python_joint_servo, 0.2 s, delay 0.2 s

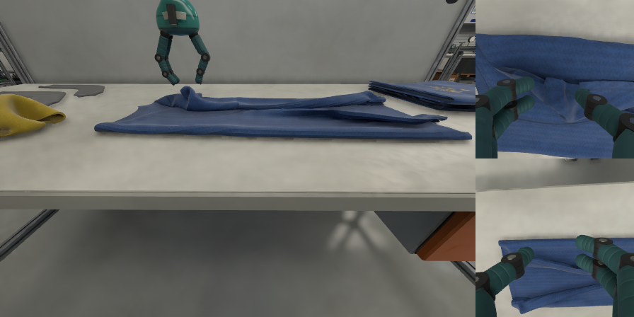R joints 101 85 -46 124 110 -105 -22, 399 -246 991, 0 -1 -100, 1 100 -1, 45, tips 0 -32 146, 12 30 147, -12 31 147. L joints 110 38 -67 52 -94 95 -53, 657 129 878, 0 0 -100, -1 -100 0, 44, tips 0 31 146, 12 -30 147, -12 -30 147. Torso joints 387. Base. Head 0 32. Camera 185 0 933, 85 0 -53, 0 -100 0
right.servo_j([1.759, 1.478, -0.802, 2.163, 1.924, -1.824, -0.383])
right.gripper.move(0.045)
right.move_thumb(0.000, -0.032, 0.146)
right.move_index(0.012, 0.030, 0.147)
right.move_middle(-0.012, 0.031, 0.147)
left.servo_j([1.926, 0.671, -1.161, 0.915, -1.645, 1.661, -0.919])
left.gripper.move(0.044)
left.move_thumb(0.000, 0.031, 0.146)
left.move_index(0.012, -0.030, 0.147)
left.move_middle(-0.012, -0.030, 0.147)
torso.move(0.387)
base.move(0.000, 0.000, 0.000)
head.move(-0.001, 0.560)

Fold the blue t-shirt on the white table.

right.move_thumb(0.000, -0.031, 0.146)
right.move_middle(-0.012, 0.030, 0.147)
left.servo_j([1.888, 0.686, -1.167, 0.985, -1.658, 1.627, -0.873])
left.gripper.move(0.040)
left.move_thumb(0.000, 0.029, 0.146)
left.move_index(0.012, -0.028, 0.147)
left.move_middle(-0.012, -0.027, 0.147)
